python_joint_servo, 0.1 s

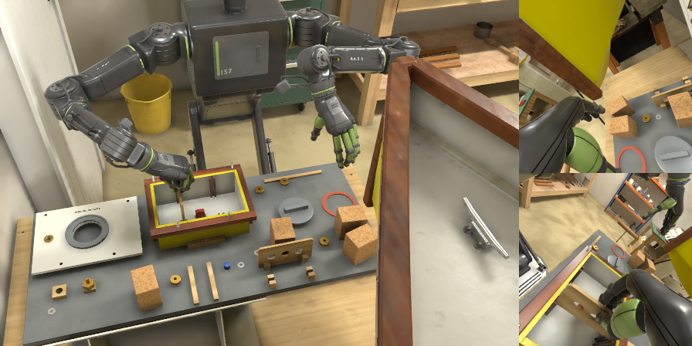R joints 78 60 -71 92 121 -80 -63, 449 -241 160, -2 6 -100, -5 100 7, 0, tips 15 39 124, 23 54 125, 6 53 125, -10 43 56, -22 42 51. L joints 96 36 -76 111 63 -105 86, 495 136 253, 1 0 -100, -95 -32 -1, 96, tips 15 12 123, 21 -106 124, 4 -106 125, -13 -107 122, -28 -104 102. Torso joints 378. Base. Camera 1369 -256 1095, -69 17 -70, 23 97 1
right.servo_j([1.357, 1.054, -1.233, 1.612, 2.105, -1.398, -1.094])
right.gripper.move(0.000)
right.move_thumb(0.015, 0.039, 0.124)
right.move_index(0.023, 0.054, 0.125)
right.move_middle(0.006, 0.053, 0.125)
right.move_ring(-0.010, 0.043, 0.056)
right.move_little(-0.022, 0.042, 0.051)
left.servo_j([1.683, 0.627, -1.329, 1.944, 1.092, -1.831, 1.507])
left.gripper.move(0.096)
left.move_thumb(0.015, 0.012, 0.123)
left.move_index(0.021, -0.106, 0.124)
left.move_middle(0.004, -0.106, 0.125)
left.move_ring(-0.013, -0.107, 0.122)
left.move_little(-0.028, -0.104, 0.102)
torso.move(0.378)
base.move(0.000, 0.000, 0.000)

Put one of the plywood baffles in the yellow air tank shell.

right.servo_j([1.350, 1.054, -1.234, 1.613, 2.102, -1.392, -1.098])
right.move_thumb(0.022, 0.082, 0.097)
right.move_index(0.018, 0.030, 0.112)
right.move_middle(0.004, 0.028, 0.109)
right.move_ring(-0.011, 0.043, 0.056)
